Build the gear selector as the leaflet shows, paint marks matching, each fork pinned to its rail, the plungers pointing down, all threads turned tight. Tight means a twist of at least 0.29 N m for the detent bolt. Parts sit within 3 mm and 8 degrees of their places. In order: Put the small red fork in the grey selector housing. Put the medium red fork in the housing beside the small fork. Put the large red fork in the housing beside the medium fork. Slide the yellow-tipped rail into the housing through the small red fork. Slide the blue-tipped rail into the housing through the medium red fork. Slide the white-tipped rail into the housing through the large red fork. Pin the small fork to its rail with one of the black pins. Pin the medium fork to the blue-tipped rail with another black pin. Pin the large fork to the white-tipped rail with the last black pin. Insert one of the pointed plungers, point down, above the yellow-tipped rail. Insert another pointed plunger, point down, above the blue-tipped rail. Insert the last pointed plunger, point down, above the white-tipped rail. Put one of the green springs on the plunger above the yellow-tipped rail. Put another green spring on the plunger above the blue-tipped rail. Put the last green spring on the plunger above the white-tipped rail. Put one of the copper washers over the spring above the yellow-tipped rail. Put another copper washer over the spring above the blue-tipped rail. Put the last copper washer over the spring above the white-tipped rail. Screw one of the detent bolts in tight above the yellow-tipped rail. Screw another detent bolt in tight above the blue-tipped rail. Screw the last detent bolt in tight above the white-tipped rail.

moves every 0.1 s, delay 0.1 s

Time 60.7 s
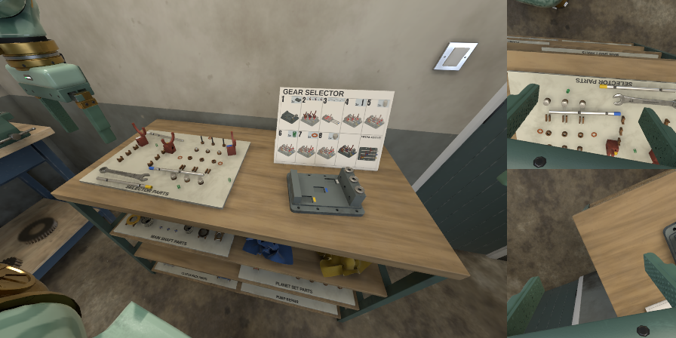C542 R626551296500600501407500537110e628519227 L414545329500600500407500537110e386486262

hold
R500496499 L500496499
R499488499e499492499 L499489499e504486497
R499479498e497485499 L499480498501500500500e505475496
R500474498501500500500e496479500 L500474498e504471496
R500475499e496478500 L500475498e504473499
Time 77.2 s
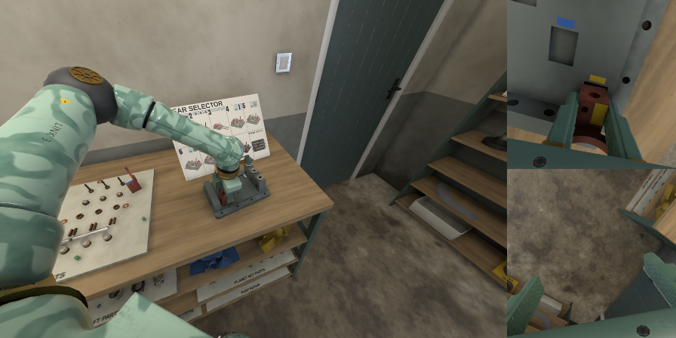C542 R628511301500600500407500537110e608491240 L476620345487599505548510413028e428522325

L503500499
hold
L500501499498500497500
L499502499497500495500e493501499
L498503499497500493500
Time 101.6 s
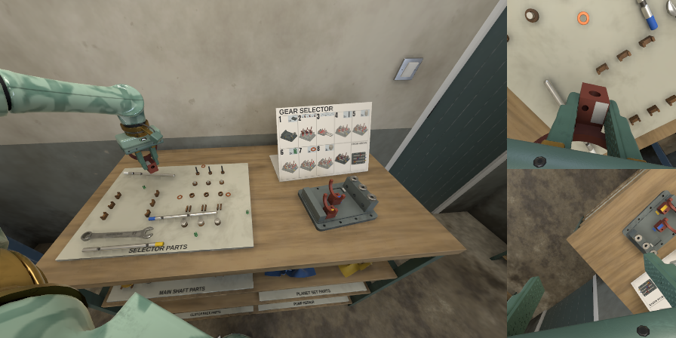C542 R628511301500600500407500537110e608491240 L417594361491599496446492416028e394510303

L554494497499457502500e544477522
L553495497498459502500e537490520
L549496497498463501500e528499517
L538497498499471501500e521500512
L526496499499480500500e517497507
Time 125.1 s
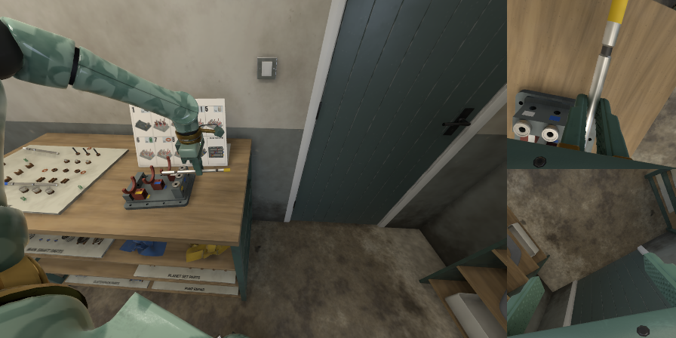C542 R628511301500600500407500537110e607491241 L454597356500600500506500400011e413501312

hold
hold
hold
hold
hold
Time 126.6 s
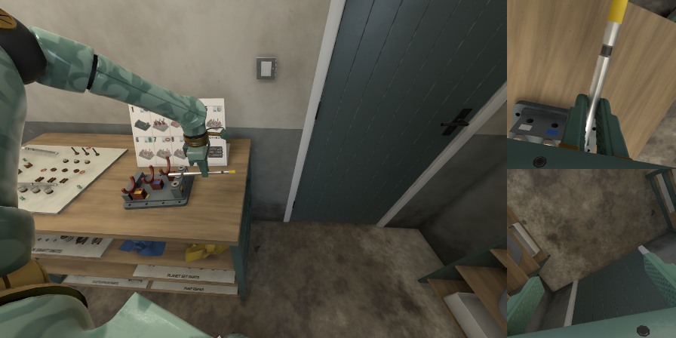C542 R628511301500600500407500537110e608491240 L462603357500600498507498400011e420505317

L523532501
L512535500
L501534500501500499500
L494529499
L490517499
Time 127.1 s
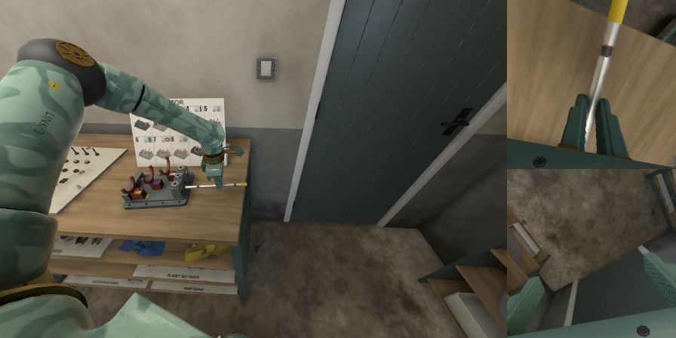C542 R628511301500600500407500537110e607491240 L467620357500600498508498400011e428515323

L489505499
L491499498
L493498498
hold
L498499500
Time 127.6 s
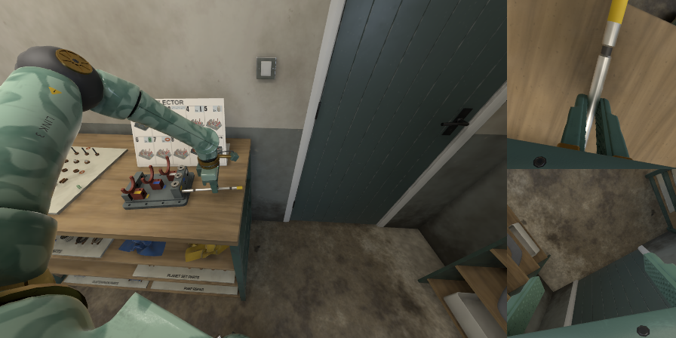C542 R628511301500600500407500537110e607491240 L464622357500600499508499400011e425516322

hold
hold
L492499499500501500500
L484500499
L477500498
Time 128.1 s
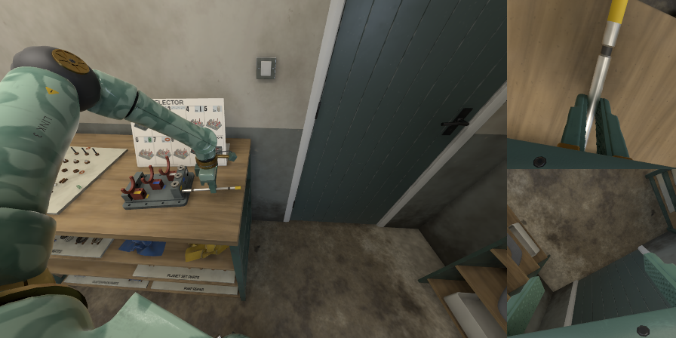C542 R628511301500600500407500537110e607491240 L460622357500600499508499400011e422516322

L473500498
L471500498
L472500498500501499500e473504490
L471500498
L471500498
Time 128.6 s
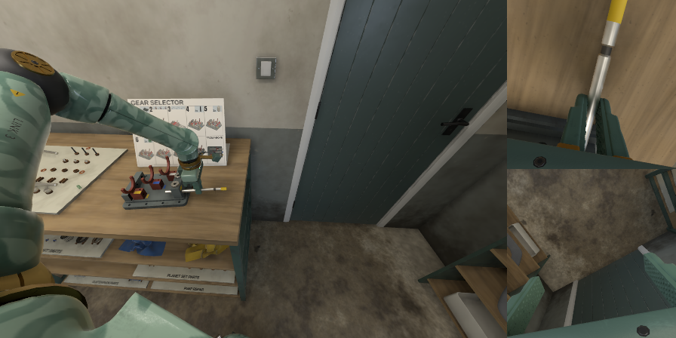C542 R628511301500600500407500537110e607491241 L446622356500600498507498400011e410516317

L473500499
L477500499
L486500500
hold
hold
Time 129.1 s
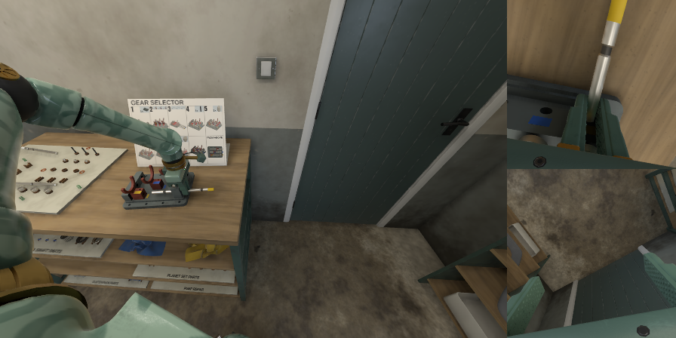C542 R628511301500600500407500537110e608491241 L437622355501600498507498400011e404517314

hold
L500501501501500500512
hold
hold
hold
L508499500
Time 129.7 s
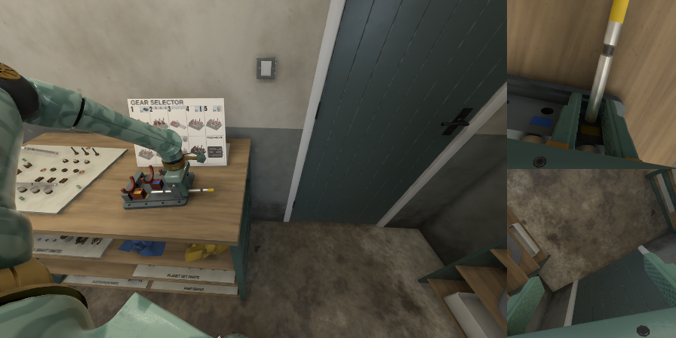C542 R628511301500600500407500537110e607491240 L436622355501600499507499400023e404517313

L522499501
L534499502
L542499503501500501500
L540498503
L533498502
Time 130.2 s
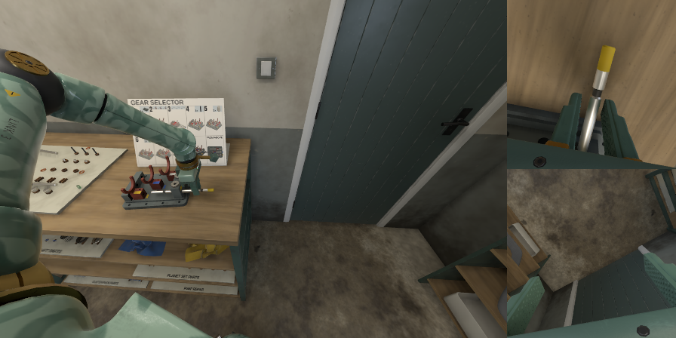C542 R627511301500600500407500537110e607491240 L452622356500600500506500400023e417515320

L521499501
L510500500
hold
hold
L499499499500500499477
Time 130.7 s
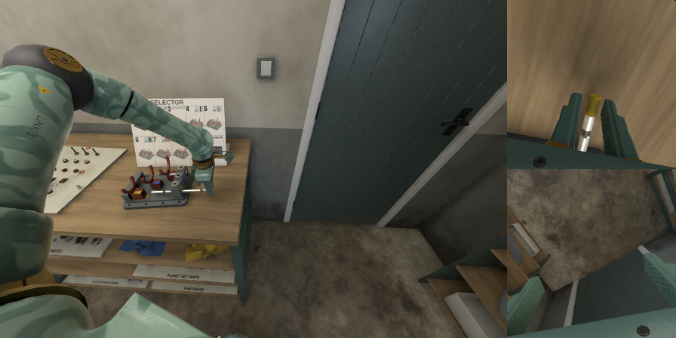C542 R628511301500600500407500537110e607491240 L459622357500600500507500400023e422515321

hold
hold
hold
L498500500
L490500499
L480500499e483502495
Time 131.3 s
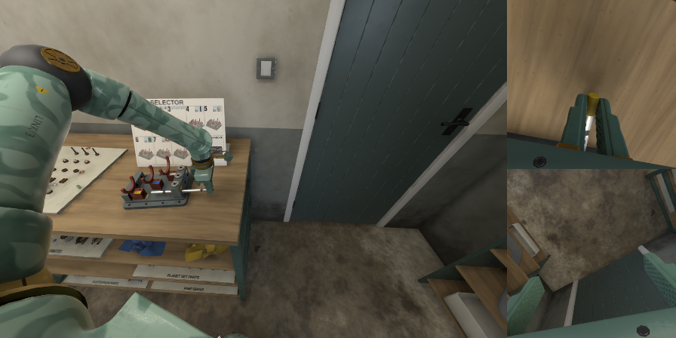C542 R628511301500600500407500537110e607491240 L458622357500600500507500400012e420515321

L474500498500500500500e479502493
L473500498e479502492
L473500498e479502491
L473501498e480502491
L473502498e484501492
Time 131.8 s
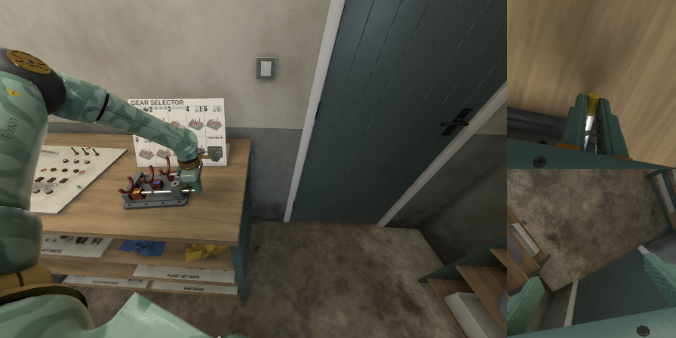C542 R628511301500600500407500537110e607491240 L446621356501600500507500400012e408516316

L477502499e487501493
L482502499e489504495
L486502500
L492502500
hold
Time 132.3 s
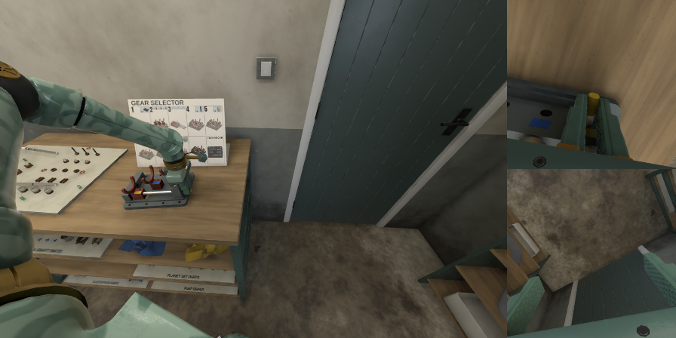C542 R628511301500600500407500537110e608491241 L437621355501600500507500400012e403517314

hold
hold
L497502500500500501512
hold
hold
hold
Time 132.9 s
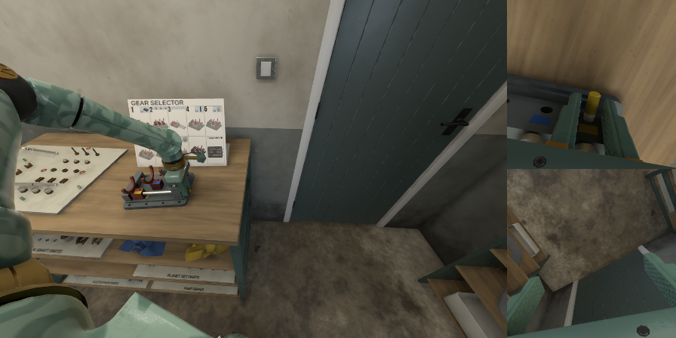C542 R628511301500600500407500537110e608491240 L437622355501600500507500400024e403517313

L501492500
L500479499
L499465499500501500500
L499453499500502500500
L491457499500511500509
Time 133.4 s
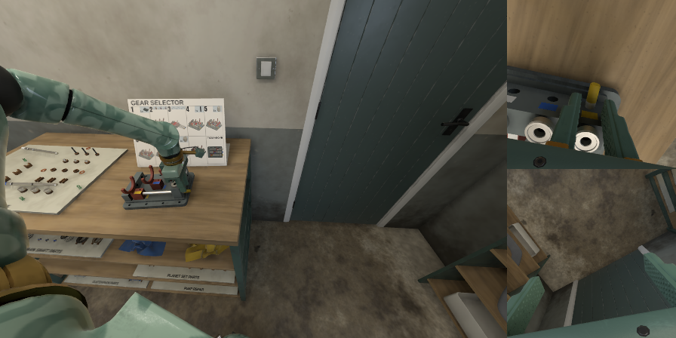C542 R628511301500600500407500537110e608491240 L436612355500600500506500400024e400510309

L478473498499528500500
L466489498499541501500
L460496499499548501500e468526480
L459497499499551501500e469531479
L459498498499551501500
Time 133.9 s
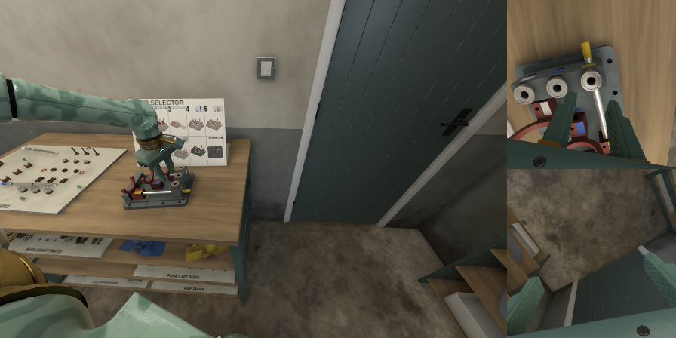C542 R628511301500600500407500537110e608491240 L422601355500600500446500416033e385519297

L459498498499551501500
L458498499499552501500
L458498499499552501500
L459498499499551500500
L459498499499551500500
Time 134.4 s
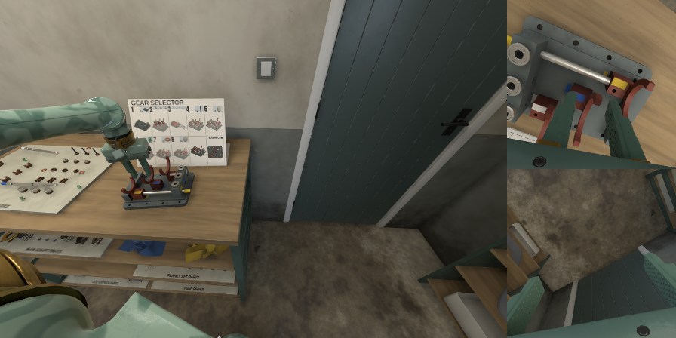C542 R628511301500600500407500537110e608491240 L400600355500600500400500493033e375534287

L459498499500552501500
L458498498500552501500
L458498498500551501500
L458498499500551501500e498509495
L459498499500551501500e499503497
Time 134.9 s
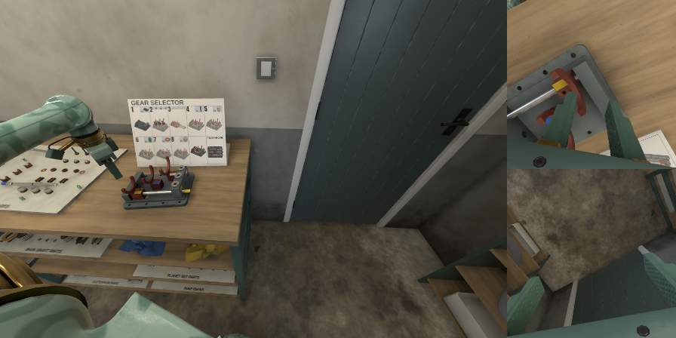C542 R628511301500600500407500537110e608491240 L379598355500600501436500577033e373545282

L460498499500549501500e500501499
L463498499500545501500e501500501
L470498499500537501500e502499503
L478498499500528501500e501496503
L486498499500517501500e501497502
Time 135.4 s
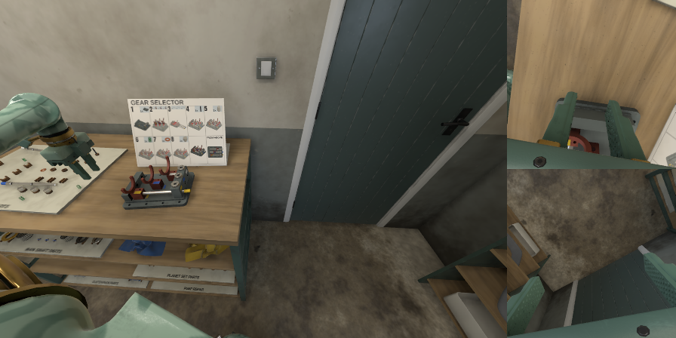C542 R628511301500600500407500537110e608491240 L361598354500600500509500600033e373545283

L493499499500507501500e500499501
Le499498500
hold
hold
hold
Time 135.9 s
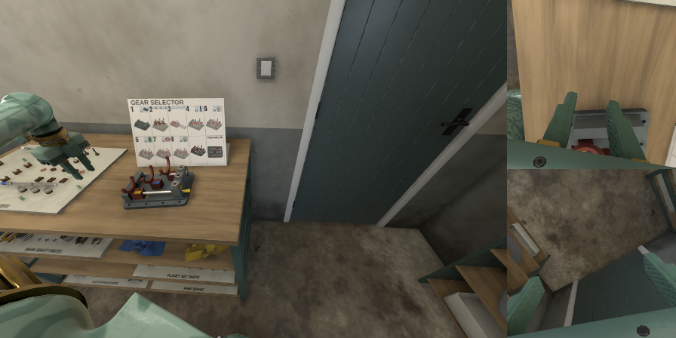C542 R628511301500600500407500537110e607491240 L358597354499600500520500598033e373543283

hold
L500500500
L501500500
L501500500
hold
hold
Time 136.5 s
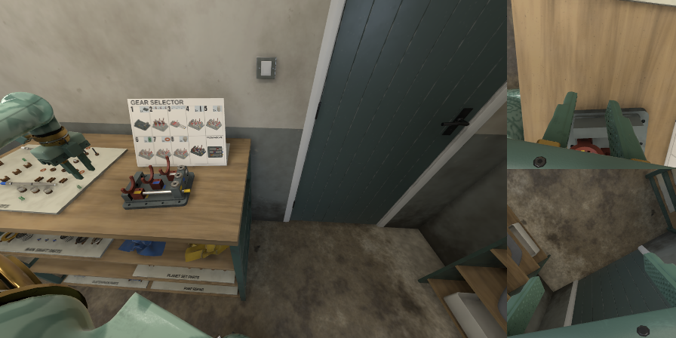C542 R627511301500600500407500537110e607491240 L358597354499600500520500598033e373543283

hold
B501504501
B503512504
B505522507
B506530509
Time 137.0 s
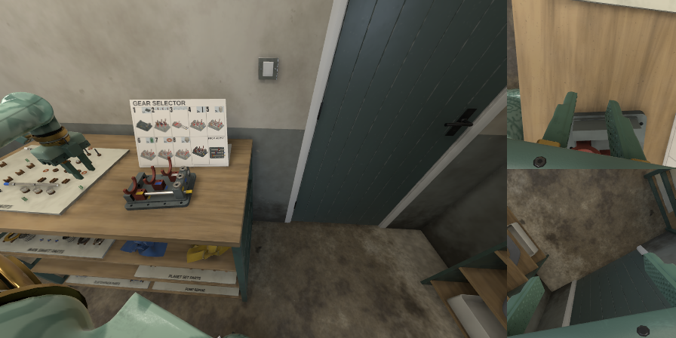C542 R627511301500600501407499537110e607491241 L358597354499600501520500598033e372543284

B507538511
B509544513
B510550515
B511554517
B512558518
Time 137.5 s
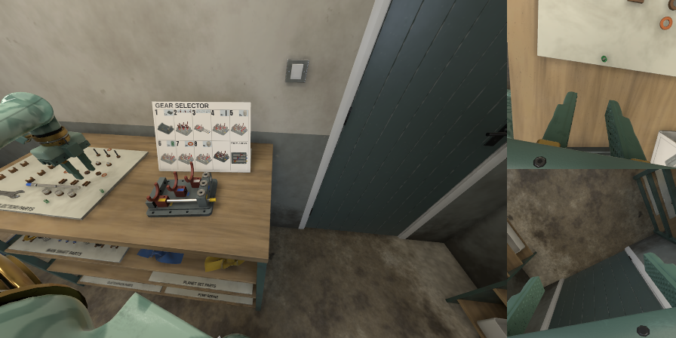C542 R627511301500600500407500537110e607491241 L358597354499600500520500598033e373543283

B512560518
B512559518
B512557518
B511555517
B510551515
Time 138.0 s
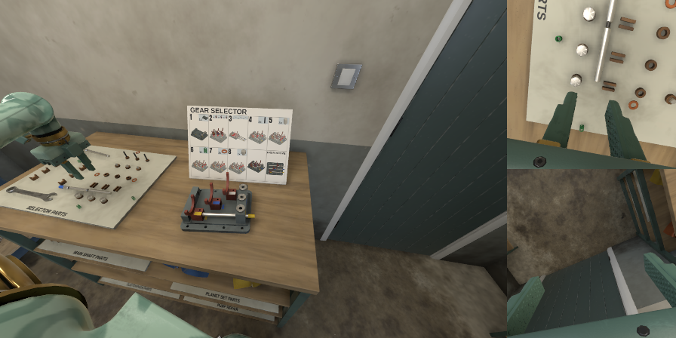C542 R627511301500600500407500537110e607491240 L358597354499600500520500598033e373543283

B509545513
B508538511
B506530509
B505521507
B503513504
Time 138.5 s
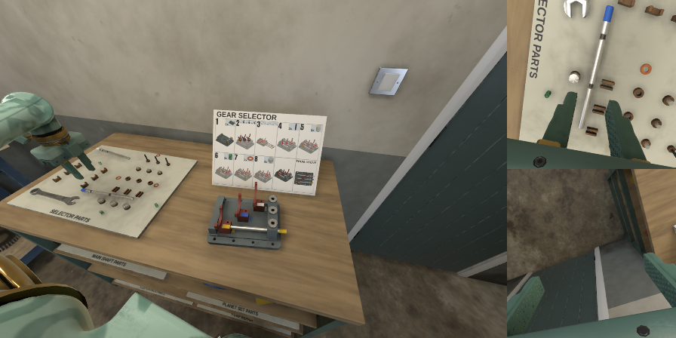C542 R628510301500600500407500537110e608491240 L358597354499600500520500598033e373543283

hold
hold
hold
hold
hold
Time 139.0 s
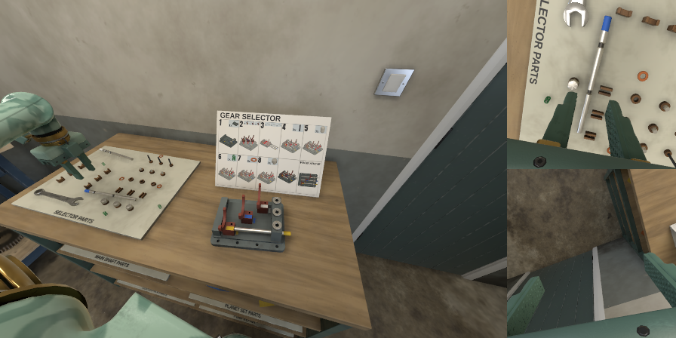C542 R628511301500600500407500537110e607491241 L358597354499600500520500598033e373543283

hold
hold
L500510500
L500522502
L500531503500500499500
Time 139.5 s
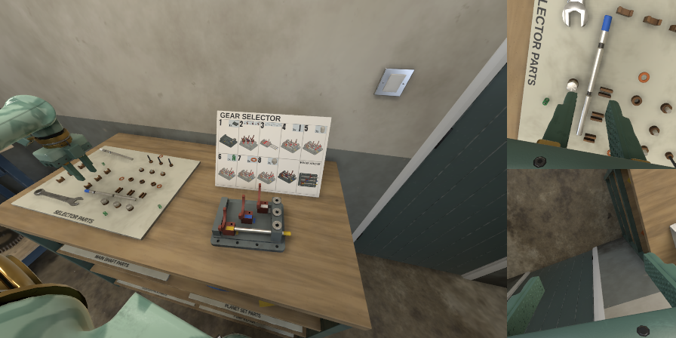C542 R627511301500600500407500537110e607491241 L358602355499600500520500598033e373542284

L499534503
L498529502
L499521503
L499511502
hold
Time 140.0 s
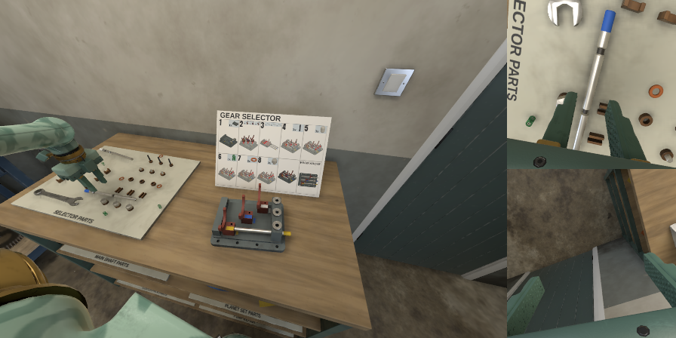C542 R628511301500600500407500537110e607491240 L358615355500600500520500598033e377533291

hold
L501499500
L501501500
L500508500
L499516499
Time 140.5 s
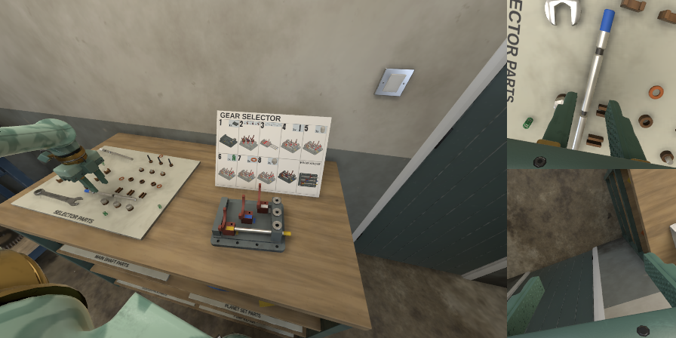C542 R627511301500600500407500537110e607491240 L358617355500600500520500598033e378533291

L500521499
L500521500
L500516500
L500510500
L500505500
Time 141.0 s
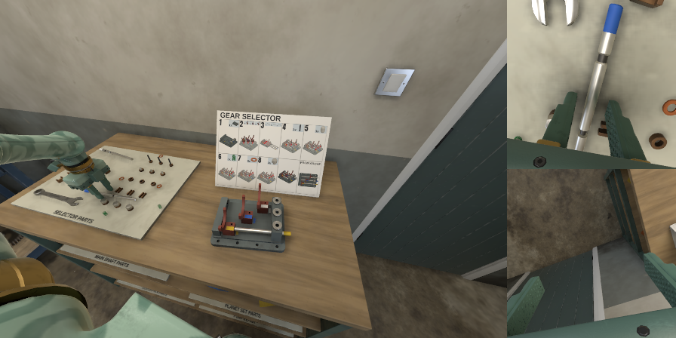C542 R627511301500600500407500537110e607491240 L358626355500600500520500598033e381535296

hold
hold
L500499500500500500467
hold
hold
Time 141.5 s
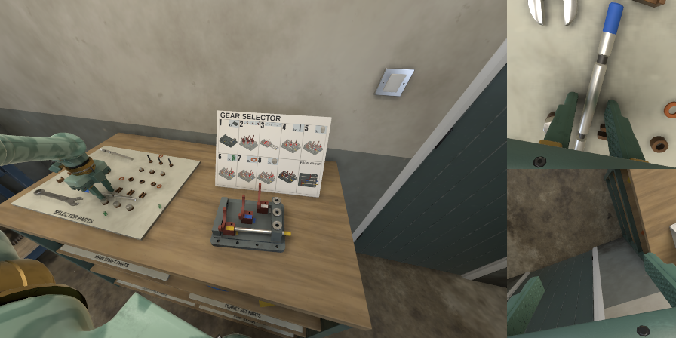C542 R627511301500600500407500537110e607491240 L357626355500600500520500598011e381536297

hold
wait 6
L499493499
L499485499
L500478499
L500471499
